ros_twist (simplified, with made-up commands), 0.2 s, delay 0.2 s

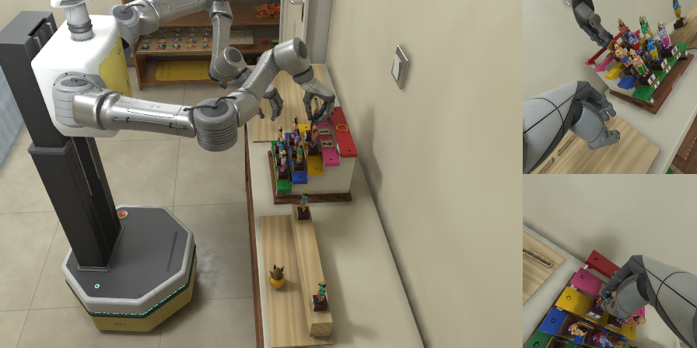R 740 -31 213, -11 -7 -99, 99 0 -11, 6, tips 16 38 134, 25 59 136, 6 61 135, -11 54 131. L 590 124 101, 20 -7 -98, -93 31 -21, 27, tips 15 -29 134, 25 -72 135, 6 -73 135, -11 -73 131. Base. Camera 605 -1189 1045, -2 73 -68, 100 4 1

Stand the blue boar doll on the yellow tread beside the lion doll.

right_twist: {linear: {x: -0.022, y: -0.028, z: -0.005}, angular: {x: 0.25, y: -0.25, z: 0.00}}
right_gripper: {position: 0.000}
right_thumb: {thumb_x: -0.005, thumb_y: -0.005, thumb_z: -0.003}
right_index: {index_x: 0.000, index_y: 0.000, index_z: 0.000}
right_middle: {middle_x: 0.000, middle_y: 0.000, middle_z: 0.000}
right_ring: {ring_x: 0.000, ring_y: 0.000, ring_z: 0.000}
left_twist: {linear: {x: -0.001, y: -0.005, z: 0.002}, angular: {x: 0.00, y: 0.00, z: 0.00}}
left_gripper: {position: 0.027}
left_thumb: {thumb_x: 0.000, thumb_y: 0.000, thumb_z: 0.000}
left_index: {index_x: 0.000, index_y: 0.000, index_z: 0.000}
left_middle: {middle_x: 0.000, middle_y: 0.000, middle_z: 0.000}
left_ring: {ring_x: 0.000, ring_y: 0.000, ring_z: 0.000}
cmd_vel: {linear: {x: 0.000, y: 0.000}, angular: {z: 0.00}}
